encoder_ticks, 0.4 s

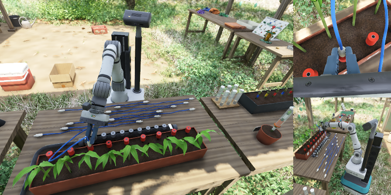R joints -3 17 85 -18 35 25, 737 -7 155, 70 -15 -70, -19 -98 1, 12. Torso joints 187. Base. Camera 1111 208 726, -77 3 -64, -2 100 6
2016,2241,3011,1840,2448,2327,12,187,0,0,2048

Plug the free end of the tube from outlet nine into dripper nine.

2020,2261,3018,1853,2442,2320,0,186,0,0,2048
